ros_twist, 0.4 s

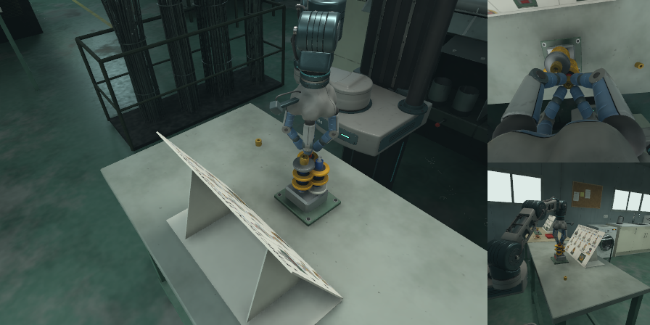R 432 178 1025, 0 0 -100, -77 -63 0, 16, tips 0 -18 157, 18 0 157, 0 17 158, -18 0 158. Base. Camera 894 598 1503, -41 -64 -65, -80 59 -6

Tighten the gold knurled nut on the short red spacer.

twist: {linear: {x: -0.002, y: 0.001, z: 0.016}, angular: {x: 0.00, y: 0.00, z: 1.01}}
gripper: {position: 0.023}
thumb: {thumb_x: 0.000, thumb_y: -0.014, thumb_z: 0.004}
index: {index_x: 0.016, index_y: 0.000, index_z: 0.004}
middle: {middle_x: 0.000, middle_y: 0.017, middle_z: 0.004}
ring: {ring_x: -0.020, ring_y: 0.000, ring_z: 0.006}
cmd_vel: {linear: {x: 0.000, y: 0.000}, angular: {z: 0.000}}
